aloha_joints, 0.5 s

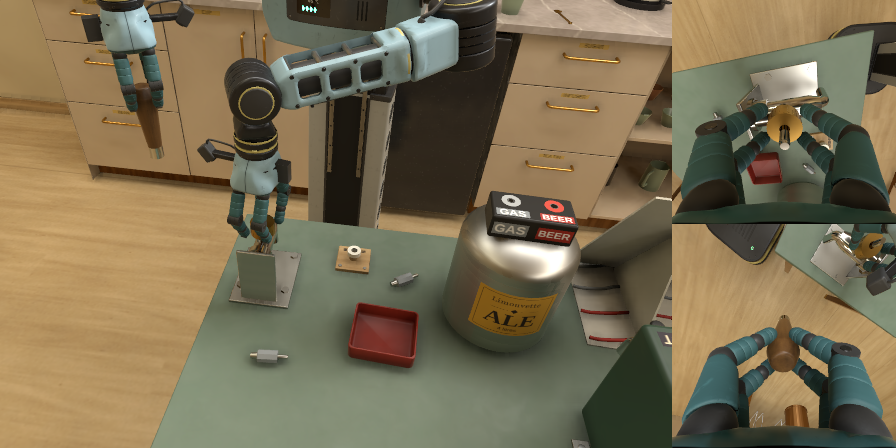R joints 94 48 -77 100 -84 105 -165, 475 -205 1107, 0 0 -100, 79 62 0, 11, tips 19 -14 130, 19 13 130, -19 12 130, -19 -13 130. L joints 90 6 -101 67 -86 80 -124, 525 -6 951, 0 0 -100, -100 7 0, 32, tips 18 24 131, 19 -24 131, -19 -24 131, -19 23 131. Torso joints 737. Camera 1074 232 1464, -74 -16 -65, -25 97 4
[1.579, 0.112, -1.761, 1.163, -1.493, 1.399, -2.165, 0.29, 0.018, 0.024, 0.131, 0.019, -0.024, 0.131, -0.019, -0.024, 0.131, -0.019, 0.023, 0.131, 1.645, 0.841, -1.347, 1.749, -1.471, 1.830, -2.882, 0.10, 0.019, -0.014, 0.130, 0.019, 0.013, 0.130, -0.019, 0.012, 0.130, -0.019, -0.013, 0.130, 0.737]

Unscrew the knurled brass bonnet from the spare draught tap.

[1.570, 0.111, -1.746, 1.161, -1.507, 1.408, -2.759, 0.15, 0.018, 0.015, 0.131, 0.019, -0.017, 0.131, -0.019, -0.015, 0.131, -0.019, 0.012, 0.131, 1.645, 0.840, -1.347, 1.748, -1.470, 1.831, -2.883, 0.00, 0.018, -0.007, 0.126, 0.021, -0.001, 0.124, -0.017, 0.000, 0.125, -0.017, 0.000, 0.124, 0.738]
